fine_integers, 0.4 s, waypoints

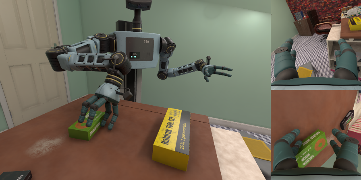R 524 -330 44, 33 -47 -82, 45 -69 57, 82, tips 19 -49 131, 19 49 131, -19 49 131, -19 -49 131. L 393 393 137, 93 -33 -14, -35 -90 -24, 112, tips 19 66 131, 19 -66 131, -19 -66 131, -19 66 131. Camera 914 -361 282, -88 37 -31, 38 93 2
52372,-33035,4387,24411,7335,2576,8159,1858,-4884,13103,1857,4895,13122,-1857,4895,13122,-1857,-4916,13113,39335,39286,13654,22262,-6709,20234,11170,1858,6612,13103,1857,-6616,13100,-1857,-6616,13100,-1857,6616,13100

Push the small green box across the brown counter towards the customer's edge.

51865,-33108,4514,24305,7787,2689,8115,1858,-4836,13047,1857,4840,13090,-1857,4840,13090,-1857,-4838,13090,39313,39299,13662,22265,-6706,20245,11170,1858,6612,13103,1857,-6616,13100,-1857,-6616,13100,-1857,6616,13100
